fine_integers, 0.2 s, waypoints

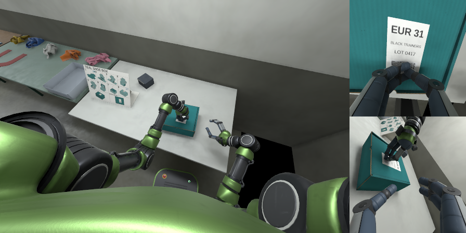R 460 -153 993, 71 66 -24, 52 -26 82, 46, tips 0 -32 145, 12 31 147, -12 31 147. L 519 31 910, 4 -7 -100, -7 -100 7, 0, tips 0 1 143, 12 -3 145, -12 0 145. Base. Camera 98 12 1668, 49 9 -86, 18 -98 0
45993,-15344,99270,15105,18119,18349,4577,0,-3188,14524,1151,3093,14704,-1152,3105,14670,51881,3069,91008,30684,-979,590,0,0,89,14293,1152,-293,14475,-1151,-38,14471,0,0,0

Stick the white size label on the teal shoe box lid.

45991,-15349,99253,15107,18120,18344,4568,0,-3196,14519,1152,3103,14698,-1152,3073,14663,51824,3068,90252,30685,-980,558,0,0,377,14390,1151,-657,14565,-1152,-292,14554,4,-5,-4
